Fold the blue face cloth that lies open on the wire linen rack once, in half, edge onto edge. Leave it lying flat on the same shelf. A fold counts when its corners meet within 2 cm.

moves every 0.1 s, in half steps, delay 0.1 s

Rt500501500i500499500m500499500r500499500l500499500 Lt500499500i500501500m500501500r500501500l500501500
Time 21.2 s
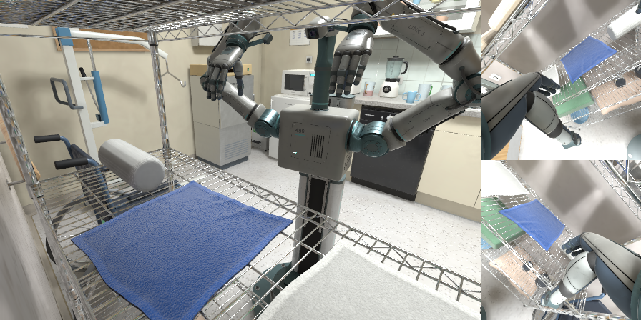C522 R493524439500600499444499417093t515490622i521603619m504605623r487605619l472601598e473522527 L564517410500600500556500583093t515510622i521397619m504395623r487394619l472398598e650516414

R499510496t500512500i500489503m500488500r500488500l500492504 L495512495t500488500i500511503m500512500r500512500l500508504
R497526489 L487532488e495520474
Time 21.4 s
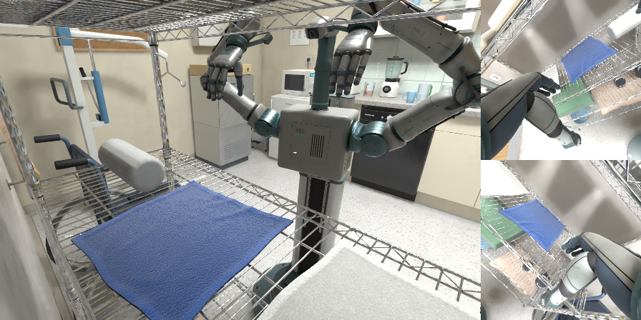C522 R493524439500600499444499417093t515491622i521603619m504604623r487604620l472601599e473522527 L564517410500600500556500583093t515509622i521397619m504396623r487395620l472399599e650516414

R493542479500502500500t500511500i500492502m500489500r500490499 L474554474499502502500t500489500i500508502m500511500r500511500e490530462
R490556468t500511500i500491502m500489500r500490499l501495502 L461570460t500488500i500509502m500511500r500510500l500505502e490532462
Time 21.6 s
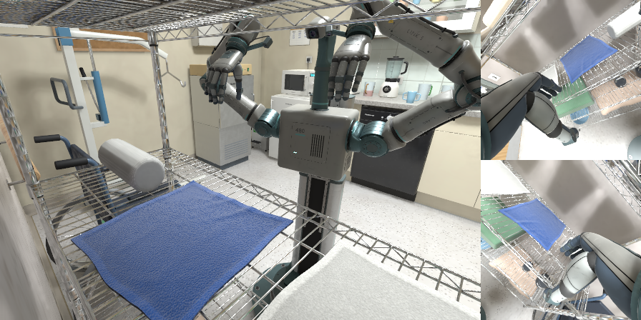C522 R493527438500600499443499418079t515500622i521594622m504595623r488594620l472595602e473523526 L562521408500600500556501583079t515500622i521406622m504406623r488405620l472405602e649517411

R489562459498502501500t500511500i500488501m500488500r500488500l501494502 L455574452498504499500t500489500i500512501m500512500r500511500l500506502e487528465
R487562457498504501500t500510500i500490501m500488500r500487500 L452570451498504501500t500491500i500510501m500512500r500511500e487522473
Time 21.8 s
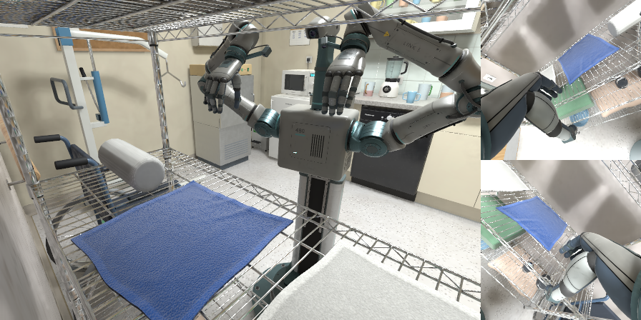C522 R491534434500600499443499418068t515506622i521590623m504589623r488589619l472592603e471525525 L557529404499600499557501582068t515493622i521410623m504412623r488411620l472408603e648521407

R486558454498504501500t500507500i500490500m500495500r500494500l500495502 L448566448t500494500i500510500m500505500r500510500l500504502
R484554454t500505500i500496500m500495500r500495500l500496502 L447562443499502502500t500495500i500504500m500505500r500504500l500503501
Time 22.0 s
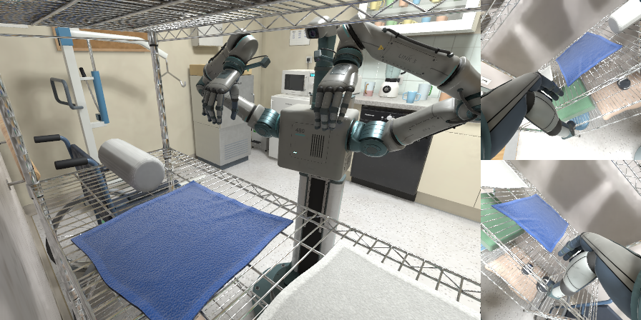C522 R490540429499600498441498419054t515512622i521582623m504581623r488581619l472589604e469526523 L552537398499600498558502581055t515488622i521418623m504419623r488418620l472411604e646523404

R483552451498502501500t500505500i500497500l500495502 L446562441498502501500t500495500i500504500r500503500l501505502
R481552449t500499500i500498500m500497500l500493502 L446560441498502501500t500500499m500503500l501508502
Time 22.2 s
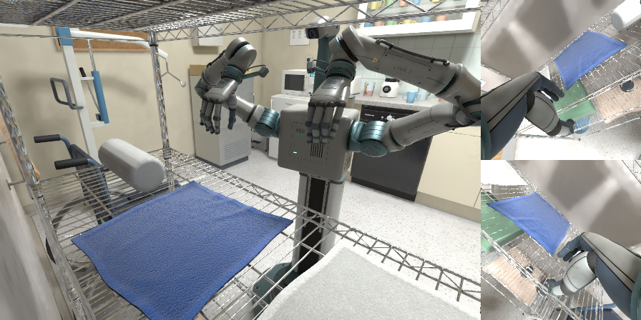C522 R488546424499600498441497419048t515515622i521579623m504579623r488579619l472586605e468528521 L546543392499600498559502581049t515485622i521421623m504421623r488421620l472413605e644525401

R482550447498502501500t501515497i499488499m500492499 L445558439498504501500t501485497i500512499m500507499
R480548446498504501500t500501500i500499500m500499500 L445554439497504503500t500499500i500501500m500501500l500503501
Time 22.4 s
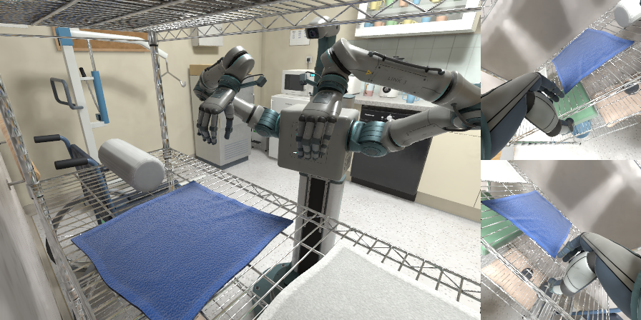C522 R486552418498600497441497420046t515516622i521578623m504578623r488578619l472582606e467529517 L540550385499600498560503580046t515484622i521423623m504423623r488422620l473418606e640527398

R477544448t501509498i500495499m500497499 L447552439m500499500l500502500
R478540452498502501500t500494501i500505500m500503500 L450546442
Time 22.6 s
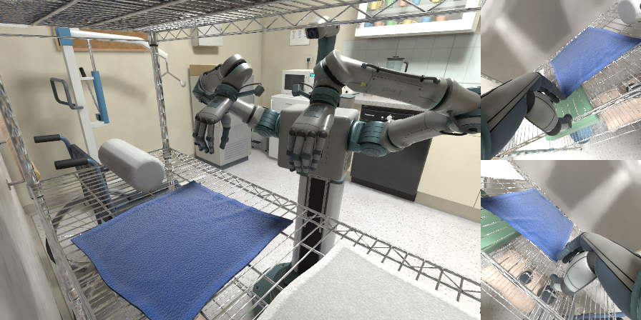C522 R484557412498600497439496421036t515523621i521573623m504575623r488578619l472580607e467530514 L534556379498600497561504579037t516478621i521427623m504425623r488422620l473420607e637529396

R479532463 L459536453498502501500
R483524472 L469526464i500499500l500501501
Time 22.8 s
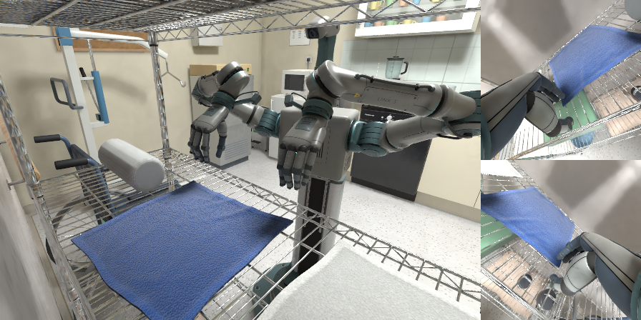C522 R482560408497600497439496421035t516523621i521573623m504575622r488578619l472580607e467531510 L530560374498600497561504579043t515481622i521424623m504423623r488422620l473421607e632530394

R488512482 L482516476l500502501
R496504493 L493506490499500502500l500501500
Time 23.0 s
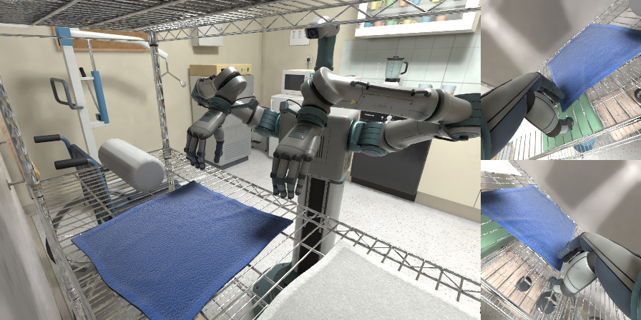C522 R479563405497600496439495421043t515518622i521576623m504577623r488578619l472580607e466531508 L526563369498600496562504579044t515482622i521423623m504423623r488422620l473421607e629531393

L499500498l500499500
hold
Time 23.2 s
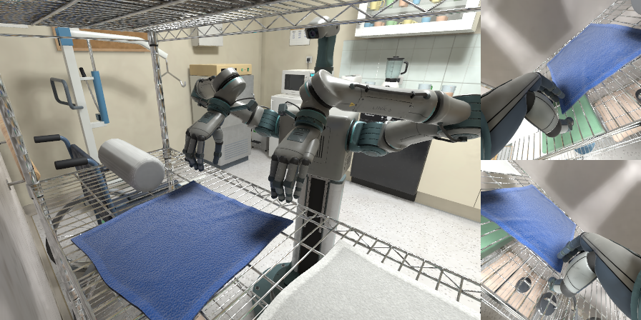C522 R479564404497600496439495421043t515518622i521576623m504577623r488578619l472580607e466532507 L525564369497600496562505579044t515482622i521423623m504423623r488422620l473422607e629532392

Rt500502500i500499500m500499500r500499500l500499500 Lt500499500i500502500m500501500r500502500l499501500
R494506492t500505499r500498500l500498500 L494506492t500496500i500503500
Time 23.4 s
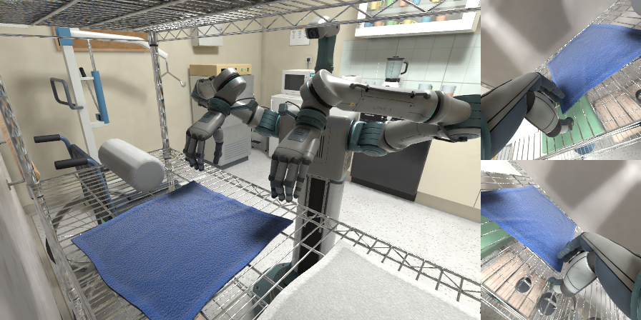C522 R479563404497600496439495421043t515518622i521576623m504577623r488578619l472580607e466532507 L525564369497600496562505579044t515482622i521423623m504423623r488422620l473421607e629532392

R485514481t500510498i500496500m500498500 L485514481t501490498i500506499m500503499
R477524473t500504499i500499500m500499500 L479524473t500496500i500502500m500502500e480514490
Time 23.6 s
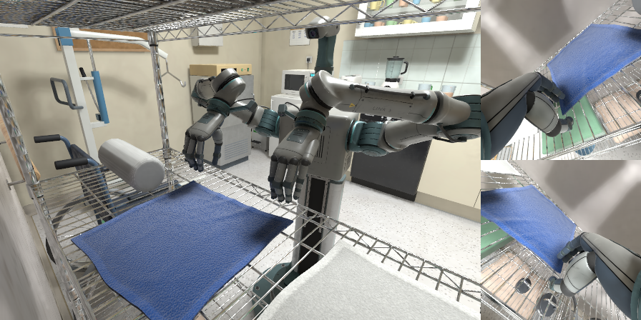C522 R478564403497600496439495421040t515521622i521576623m504576623r488577619l472578607e466532507 L525564367497600496562505579041t515480622i521425623m504424623r488424620l472423607e628532392

R473532470t500497500 L475532470t500502500i500499500m500501500e479520488
R478536475t500495501 L478536475l501500500
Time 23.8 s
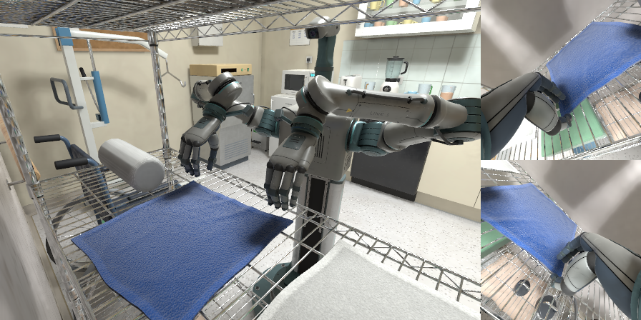C522 R475567400497600496439495421034t515525621i521574623m504575623r488576619l472578607e466533505 L522567364497600496562505579035t516476621i521427623m504425623r488424620l472423607e626533391

R487536482 L487534482
R493534490 L493532490
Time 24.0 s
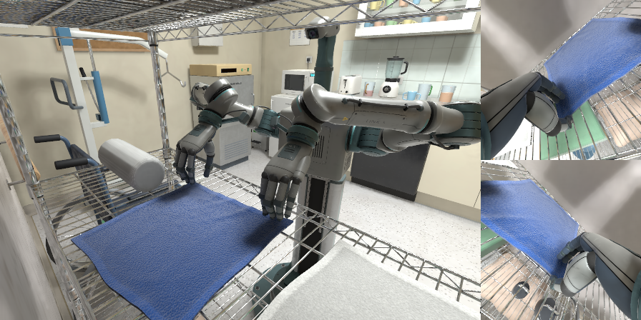C522 R473571397497600496439495421039t515521621i521575623m504575623r488576619l472578607e466534503 L520571362497600496562505579039t515479622i521426623m504425623r488424620l473423607e624535390

R497526495 L497528497
R498518499e494514498 L498520499l499500500
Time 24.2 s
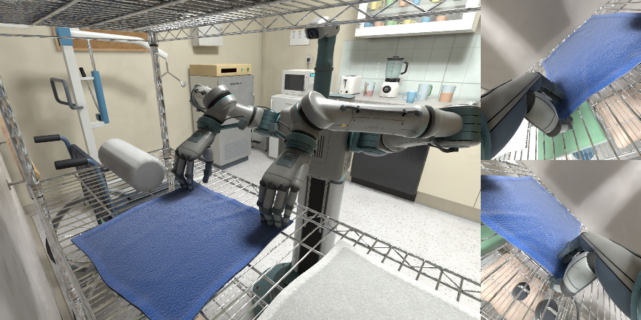C522 R473574396497600496439495421039t515520622i521575623m504575623r488576619l472578607e465536502 L519574361497600496561505579040t515480622i521425623m504425623r488424620l473423607e623537389

hold
hold
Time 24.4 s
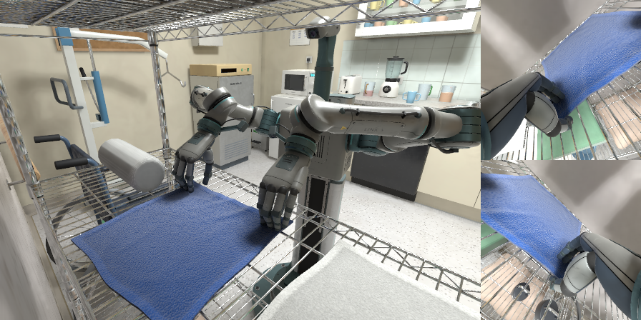C522 R473575397497600496439495421039t516521621i521575623m504575623r488576619l472578607e465537502 L519575361497600496562505579040t515479621i521425623m504425623r488424620l473423607e623537389

Rt499500501r500499500l500495501 Lt500500501i500501500m500501500r500502500l500503501
Rt499504500i500496500m500496500r500495500l500489501 L499506498t500496501i500505500m500505500r500506500l500510501
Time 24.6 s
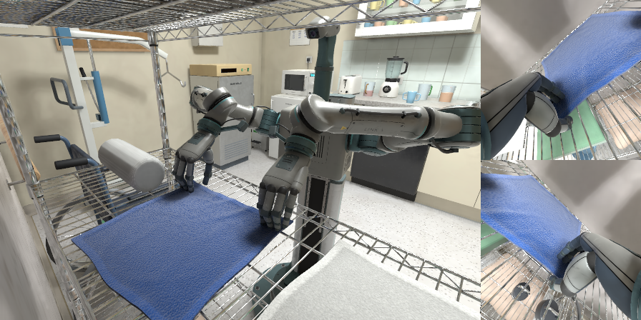C522 R473575397497600496439495421039t516521621i521575623m504575623r488576619l472577607e464537502 L519575361497600496562505579040t515480621i521425623m504425623r488424620l472423607e623537389

R499506498
R497506497i500496500m500496500r500495500l501495500 Lt500495500i500505500m500505500r500506500l500505500
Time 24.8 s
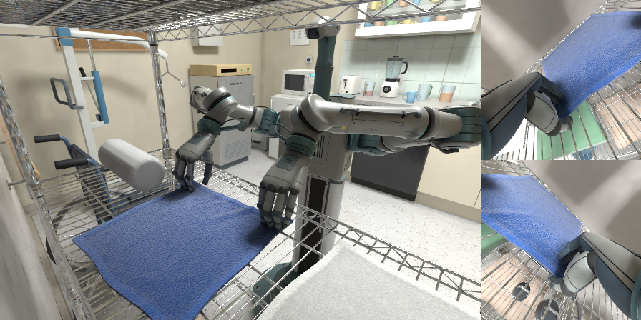C522 R473575397497600496439495421036t515522622i521573623m504573623r488573619l472570608e464537502 L519575361497600496562505579037t515479622i521428623m504428623r488427620l472429608e623537389

Rt500504500i500496500m500496500r500495500l500495500 Lt500494500i500505500m500505500r500506500
Rm500496500r500495500l500494500 Li500505500m500505500r500506500
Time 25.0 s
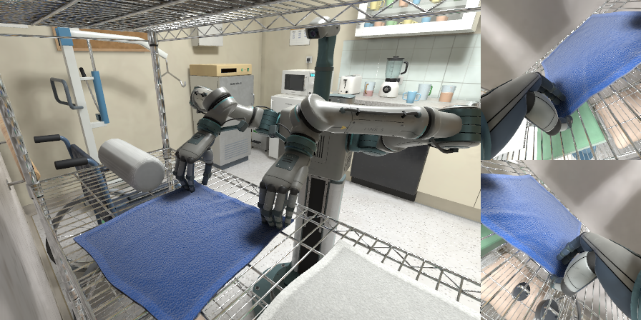C522 R473575396497600496439495421032t515523621i521571623m504571623r488570619l472567608e465537502 L519575361497600496562505579033t515478622i521430623m504430623r488431620l472432608e623537389

Rt500499500i500496500m500496500r500495500 L499506498t500494500i500505500m500505500r500506500l500505500
Ri500496500m500496500r500495500l500493500 Lt500494499i500506499m500505500r500506500
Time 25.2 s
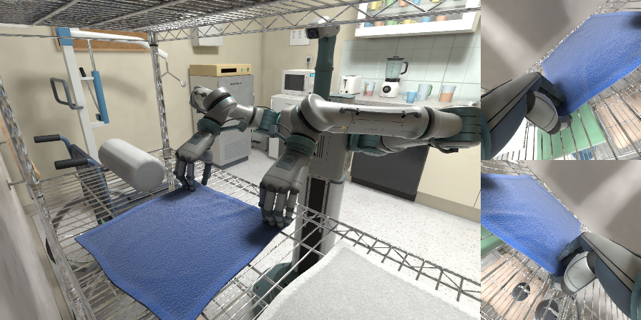C522 R473575396497600496439495421029t515524622i521569623m504569623r488567619l472563608e465537502 L519575361497600496562505579027t515476622i521434623m504433623r488435620l472432608e623537389

Ri500496500m500496500r500495500l500494499 Lt500493499i500506499m500505500r500506500l500506500
Ri500496500m500496500r500495500l500494499 L499506498i500505499m500505500r500506500l500507500
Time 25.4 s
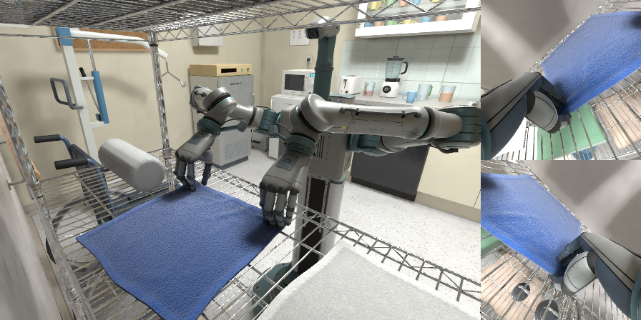C522 R472575396497600496439495421028t515524621i521566623m504566623r488564619l472560608e465537502 L519575361497600496562505579021t515473622i521437623m504436623r488438620l472436608e623537389

Ri500496500m500496501r500495500l501496499 Lt500495500i500502500m500505500r500506499l500506500
Ri500495499m500496500r500495500l500499500 Lt500496500i500501500m500504500r500506499l500506499
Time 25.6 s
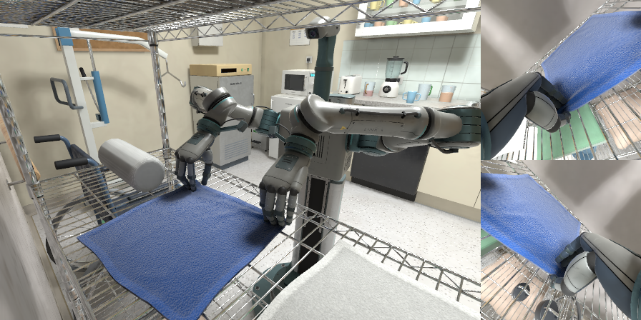C522 R472575396497600496439495421026t515523621i521564623m504564623r488561619l472556607e465537502 L519575361497600496562505579015t515469622i521440622m504439623r488442620l472440608e623537389

Ri500495499m500495500r500495500 Lt500495500i500501500m500504500r500506500l500505499
R500504500m500495500r500495500 Lt500495500i500503499m500505500
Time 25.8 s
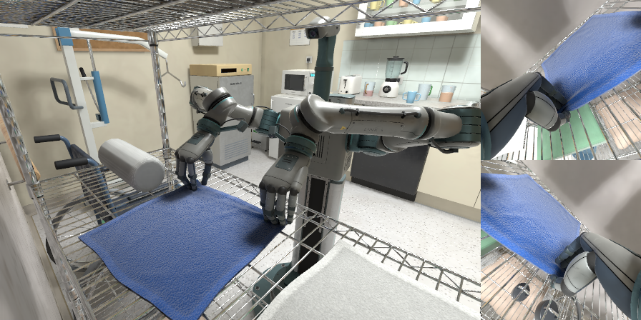C522 R472575396497600496439495421023t515523621i521561622m504562623r488558619l472555607e465537502 L519575361497600496562505579012t515468622i521440622m504442623r488446619l472444607e623537389

Ri500499500m500495500r500495500l500499500 L499504498t500494500i500504499m500505500r500505500l500501500
Rm500495500r500495500 Lt500494500m500505500r500504500
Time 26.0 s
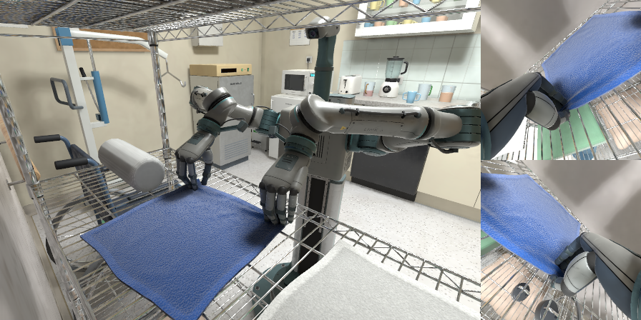C522 R472575396497600496439495421021t515523621i521559622m504559623r488556620l472555607e465537502 L519575361497600496562505579009t515466622i521441622m504443623r488448620l472446607e623537389

R498500499m500495500r500495500l501503501 L501502498t500493500i500498501m500505500
R497482497i501497499m500495500r500495500 L499484498t500493499m500506499l500504499
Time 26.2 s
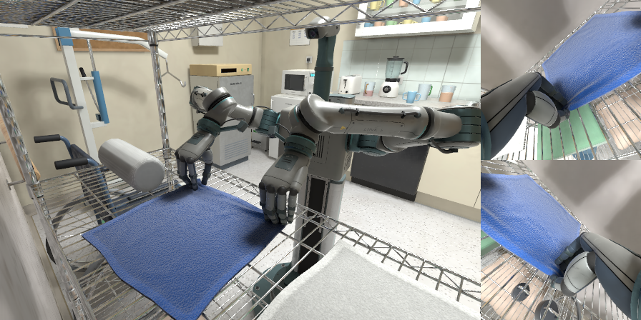C522 R472575396497600496439495421019t515523621i521559622m504556623r488553620l472555607e465537502 L519575361497600496562505579005t515464623i521443621m504445623r487451620l472446607e623537389

R496460493i501496499m500495500 L495460495t499492499i500501500m500507499
R490440483i500497499m500495500 L488440484t499492499i500504499l500504499
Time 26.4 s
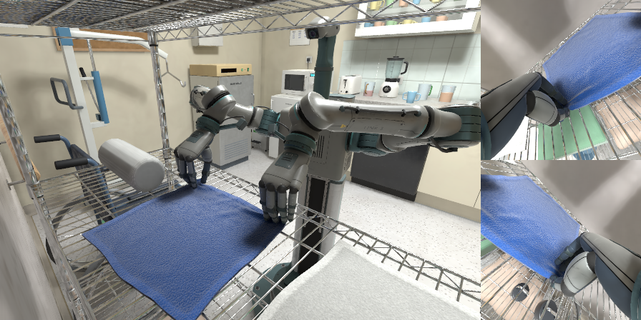C522 R472573396497600496439495421017t515523622i521557622m504552623r488549620l473558608e465537502 L518573360497600496561505579002t516461623i521441622m504448624r488452620l472447607e622537389

R484434477i500503501m500495500l500501500 L482436476i500505499
R487458482m500497500 L486456484t500497498i500504499m500503498
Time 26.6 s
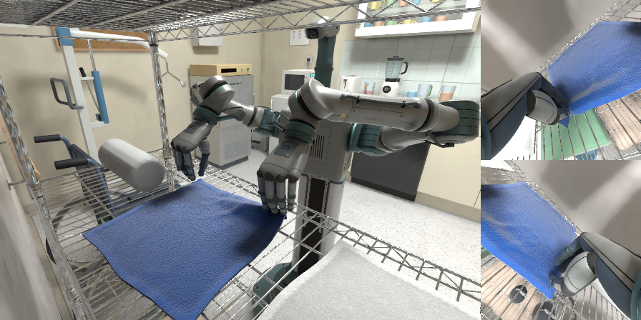C522 R471566394497600496439495421015t515523622i521556621m504549623r488548620l473558608e466534500 L517566358497600496562505579000t515461624i521443622m504448625r488452620l472450606e620534390

R495488495i500503501 Lt500497498
Ri500497499m500504500r500504500 Li500505499
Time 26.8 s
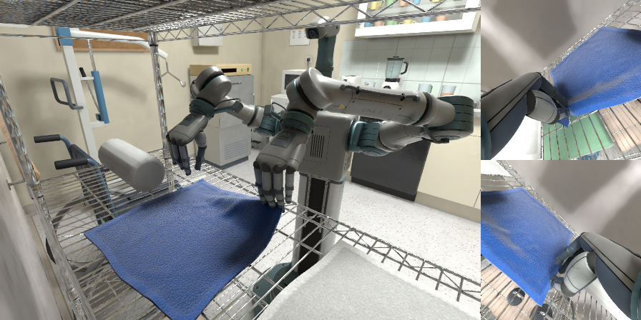C522 R469562392497600496439495421015t515523622i521559622m504547623r488548620l473559608e468532498 L516562357497600496562505579000t515461624i521445621m503448624r488452620l472450606e618532391

Ri500496499m500504500 L500500500i500505499
hold
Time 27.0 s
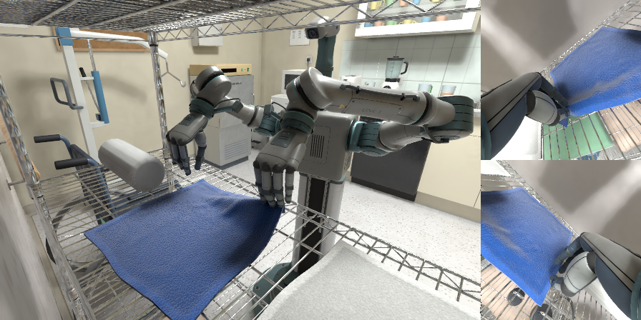C522 R469562392497600496439495421015t515523622i521557622m504549623r488549620l473559608e468532498 L516562357497600496562505579000t515462623i521446621m503449624r488452620l472450606e618532391

R498500499i500503501 Li500502499m501502499
Ri500501500 Lt500489496i499503499m501504498
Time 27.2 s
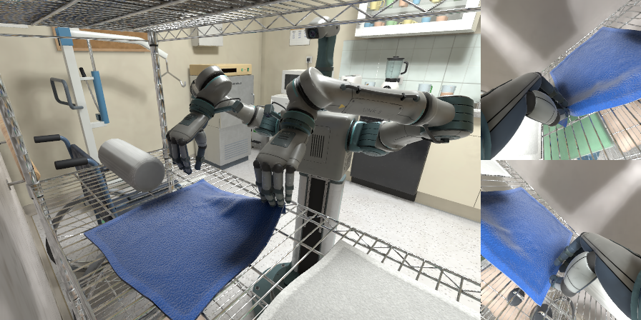C522 R469562392497600496439495421016t515523622i521556621m504551623r488551620l473559608e468532498 L516562357497600496561505579000t515462623i522447621m503449624r488452620l472450606e618532391

R500500500i500498499 Lt501483494i499506498m501505498
Ri500498499 Lt502480492i499508497m501507497
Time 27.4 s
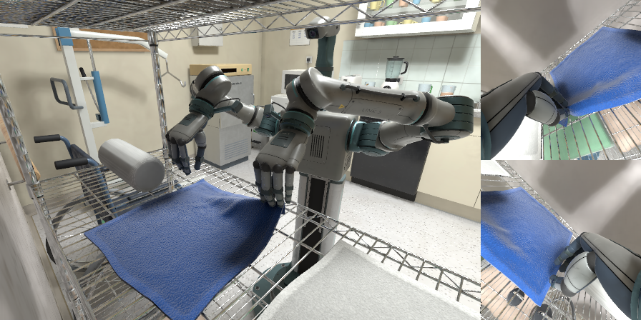C522 R469562392497600496439495421016t515523622i521557622m504551623r488552620l473559608e468532498 L516562357497600496562505579000t515462623i521447621m504449624r488452620l472450606e618532391

Ri500503501
Ri500505502 Li499509497
hold
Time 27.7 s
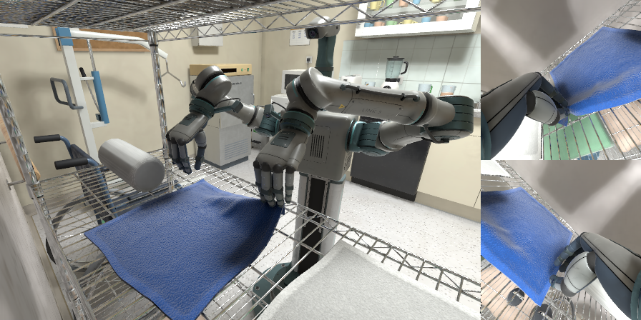C522 R469562392497600496439495421016t515523622i521556621m504551623r488552620l473559608e468532498 L516562357497600496562505579000t515461623i521447621m504448624r488452620l472450606e618532391

Ri500499500
Ri500496499
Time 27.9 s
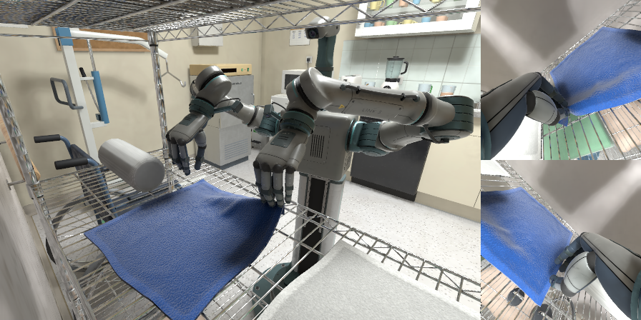C522 R469562392497600496439495421018t515523622i521560622m504551623r488552620l473559608e468532498 L516562357497600496562505579000t515461623i521447621m504448624r488452620l472450606e618532391

Ri500495499
Ri500496499
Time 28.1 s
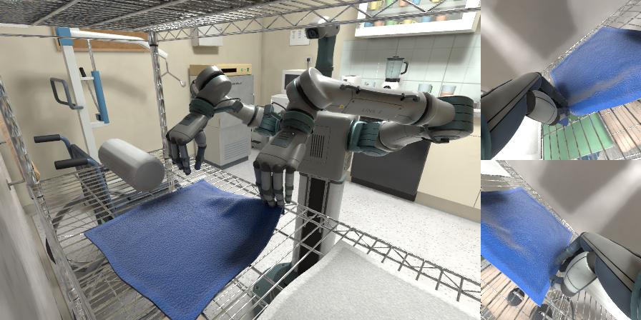C522 R469562392497600496439495421016t515523622i521557622m504551623r488552620l473559608e468532498 L516562357497600496562505579000t515461623i521447621m504448624r488452620l472450606e618532391

Ri500497499
Rt500505500i499500500l500499500
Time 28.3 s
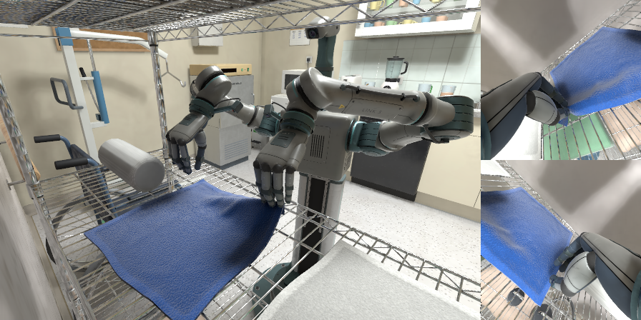C522 R469562392497600496439495421015t515523622i521555621m504551623r488552620l473559608e468532498 L516562357497600496562505579000t515461623i521447621m504448624r488452620l472450606e618532391

Rt501511498i500498499m500498499
Rt500508501m499500500l500495499
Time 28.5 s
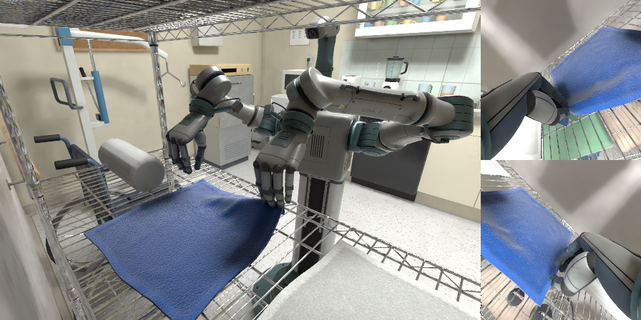C522 R469562392497600496439495421014t515523622i521554621m504551623r488552620l473559608e468532498 L516562357497600496562505579000t515461623i521447621m504448624r488452620l472450606e618532391

Rt500506501m500501500
Rt499504501i500507502m500501500
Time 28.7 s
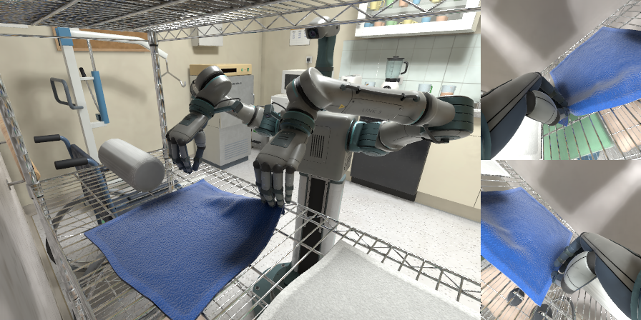C522 R469562392497600496439495421005t515531621i521553620m504550622r488552620l473555607e468532498 L516562357497600496562505579000t515461623i521447621m504448624r488452620l472450606e618532391

Rt500507500
Rt500507500l500501500
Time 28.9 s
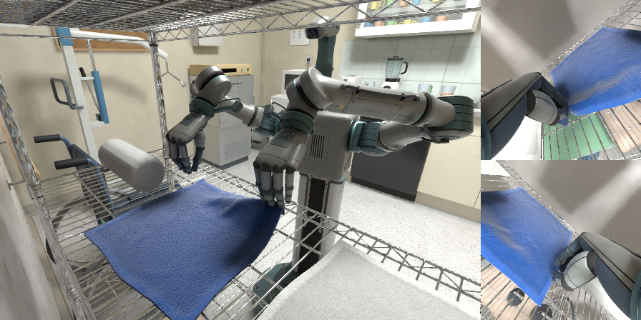C522 R469562392497600496439495421005t515533622i521556621m504551623r488552620l473554607e468532498 L516562357497600496562505579000t515461623i521447621m504448624r488452620l472450606e618532391

Rt500506500i500501500
R503502503t500490500i500509501m500515500r500515500l500515501
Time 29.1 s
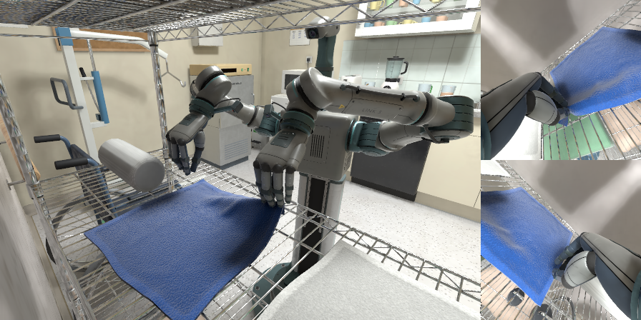C522 R469562392497600496439495421002t515538622i521559622m504551622r488552620l473554607e468532498 L516562357497600496562505579000t515461623i521447621m504448624r488452620l472450606e618532391

R510504509500502500500t500481500i500516501m500520501r500523500l500520501
R515508515r500522501l500518500
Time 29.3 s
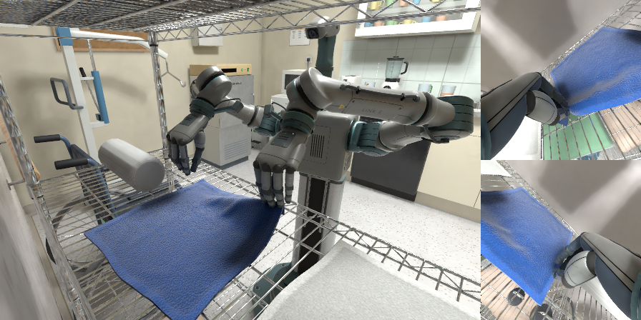C522 R470562393497600496439495421012t515534622i521564623m504559623r487559620l472562608e468532498 L516562357497600496562505579000t515461623i521447621m504448624r488452620l472450606e618532391

R518510516500502500500t500490500m500512500r500511499l501510499
R517514515500502500500r500504499l500505499
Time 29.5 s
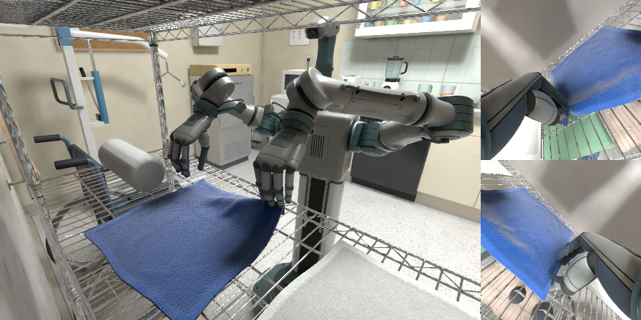C522 R472563394497600496438495422035t515522622i521574623m504570623r487574620l472573608e467532499 L516562357497600496562505579000t515461623i521447621m504448624r488452620l472450606e618532391

R515516513500502500500l500503500
R513518512500502500500
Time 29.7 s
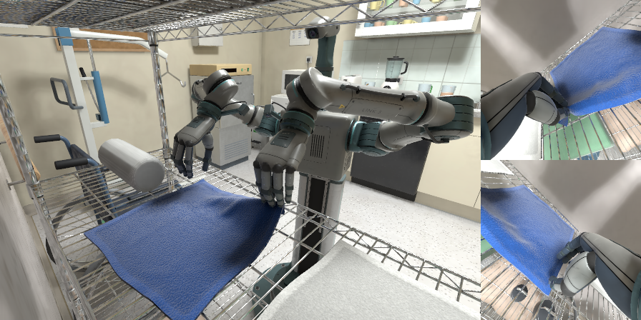C522 R473565396497600496437495422039t515520622i521575623m504574623r487575619l473576607e467532501 L516562357497600496562505579000t515461623i521447621m504448624r488452620l472450606e618532391

R512520510500504500500
R512524510
